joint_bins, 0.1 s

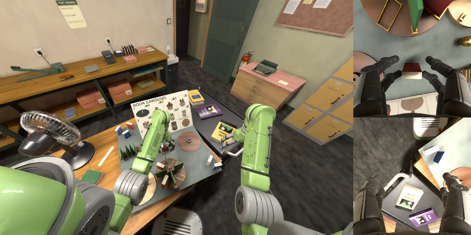R joints 7 -24 94 47 110 159 13, 469 -247 210, 0 0 -100, 0 100 0, 126, tips 18 -74 147, 18 74 147, -18 74 147, -18 -74 147. L joints -6 -22 78 48 125 146 58, 446 148 103, -14 -4 -99, -33 94 1, 55, tips 19 36 147, 18 -35 146, -18 -30 146, -18 30 145. Torso joints 847. Base. Head 10 48. Camera 111 13 792, 66 12 -75, 17 -98 0

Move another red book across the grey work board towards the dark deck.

128 128 128 128 128 128 128 255 128 128 128 128 128 128 128 128 128 128 128 128 128 127 131 127 126 131 126 113 128 128 128 128 128 128 128 127 129 128 129 129 128 128 128 128 128 128
